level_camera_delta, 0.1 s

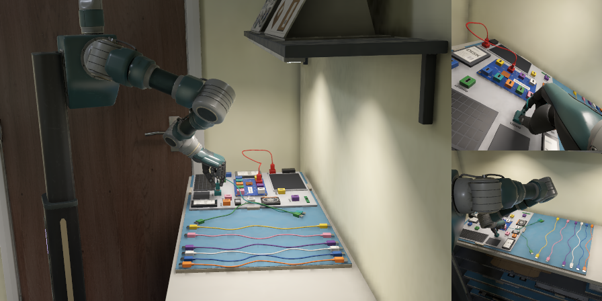R -45 531 1792, 10 99 12, 99 -10 -2, 2, tips 15 36 124, 16 60 126, 7 45 63, -10 43 56, -22 42 51. Camera 593, -1 23 97, 100 3 0

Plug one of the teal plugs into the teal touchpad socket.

R499510498500500497498t505535482i507463481m500500500r500500500l500500500
